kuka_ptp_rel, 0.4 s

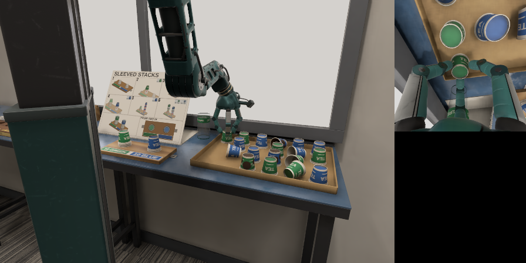R joints -52 16 81 -29 -69 -131, 392 321 49, 0 0 -100, -99 -12 0, 38, tips 0 -27 152, 24 14 152, -24 14 152. Torso joints 745. Base. Camera -27 -532 356, 31 90 -31, 94 -33 -1

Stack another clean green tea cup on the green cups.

PTP_REL {A1 -0.10, A2 0.13, A3 3.65, A4 0.59, A5 -3.35, A6 -1.84}
GRIP(18.4)
SET_thumb({thumb_x 0.0, thumb_y 2.2, thumb_z 0.0})
SET_index({index_x -3.1, index_y -1.5, index_z -0.7})
SET_middle({middle_x 2.7, middle_y -1.8, middle_z -0.9})
